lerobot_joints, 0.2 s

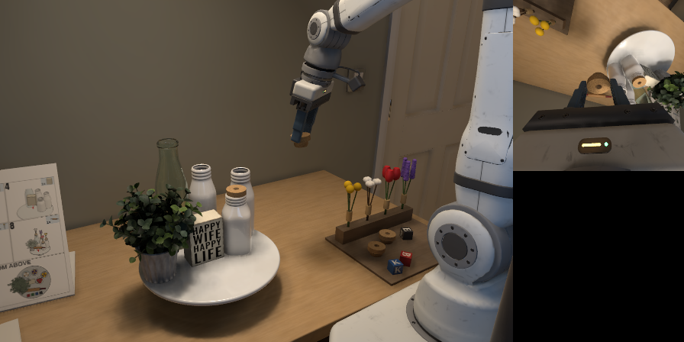R joints 1 -3 119 8 52 -34, 473 13 338, 21 10 -97, -47 88 -1, 43. Torso joints 561. Base. Camera -209 559 591, 79 -49 -37, -53 -85 0
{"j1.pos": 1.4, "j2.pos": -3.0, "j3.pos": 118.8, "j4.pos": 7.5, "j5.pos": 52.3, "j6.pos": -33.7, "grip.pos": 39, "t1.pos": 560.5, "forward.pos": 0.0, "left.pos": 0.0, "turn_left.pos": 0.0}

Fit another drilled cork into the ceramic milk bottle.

{"j1.pos": -5.1, "j2.pos": 0.0, "j3.pos": 113.8, "j4.pos": 7.4, "j5.pos": 52.2, "j6.pos": -27.0, "grip.pos": 32, "t1.pos": 560.5, "forward.pos": -0.1, "left.pos": 0.0, "turn_left.pos": 0.0}
